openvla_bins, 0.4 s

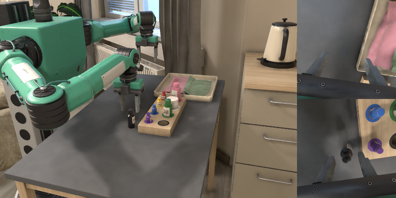R -72 37 1078, 4 91 41, 95 9 -29, 50. L -5 -214 1439, 4 91 40, 95 9 -30, 79. Base. Camera 1355, -4 -91 -41

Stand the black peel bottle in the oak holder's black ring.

129 147 136 128 128 128 107 128 128 128 128 128 128 182 128 128 128
